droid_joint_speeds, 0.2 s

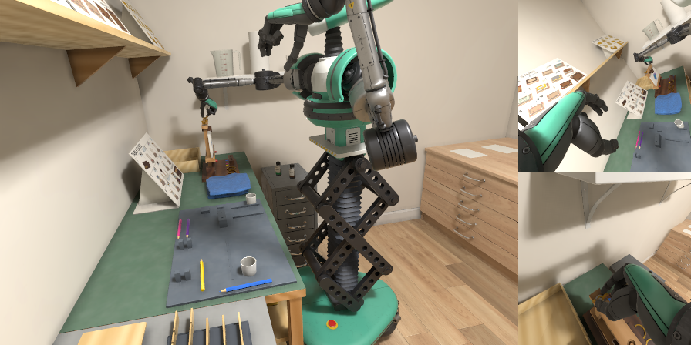R joints 89 66 -85 62 46 -102 151, 479 -670 1069, 33 -39 -86, -85 -53 -9, 4, tips 16 33 124, 16 61 125, 6 44 75, -10 40 66, -21 39 60. L joints 29 58 41 121 117 -99 -8, 299 302 1326, 30 -40 -87, -51 71 -50, 57, tips 15 -11 124, 23 -83 126, 6 -82 126, -10 -40 66, -21 -39 59. Torso joints 322. Base. Camera 488 1039 1315, -16 -93 -34, -98 19 -8

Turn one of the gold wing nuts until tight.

[-0.04, 0.33, 0.02, 0.47, -0.03, 0.24, -0.25, 0.94, -0.005, -0.007, -0.002, 0.001, 0.005, 0.000, 0.000, 0.000, 0.000, 0.000, 0.000, 0.000, 0.000, 0.000, 0.000, 0.00, 0.00, 0.02, 0.02, 0.01, 0.00, 0.02, 0.41, 0.000, 0.000, 0.000, 0.000, 0.000, 0.000, 0.000, 0.000, 0.000, 0.000, 0.000, 0.000, 0.000, 0.000, 0.000, 0.000, 0.000, 0.000, 0.00]
